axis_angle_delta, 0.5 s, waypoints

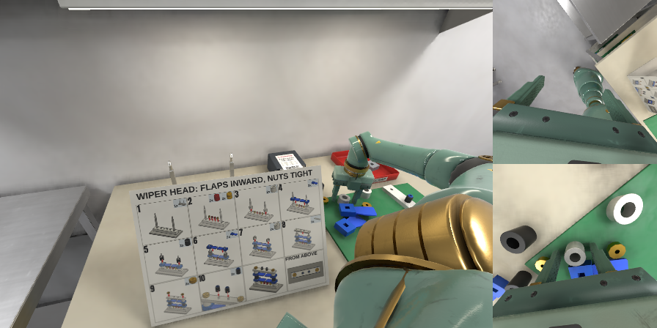R 215 -701 28, 0 0 -100, -87 -50 -1, 56. L 425 304 402, 0 0 -100, 0 -100 0, 110. Base. Head -49 35. Camera 106 -66 566, 54 -61 -58, -75 -66 0

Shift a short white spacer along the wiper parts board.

right position: 0.0 0.0 0.0; gripper: 2.4
left position: 0.0 0.0 0.0
base: 0.0 0.0 0.0
head: 0.1 0.1
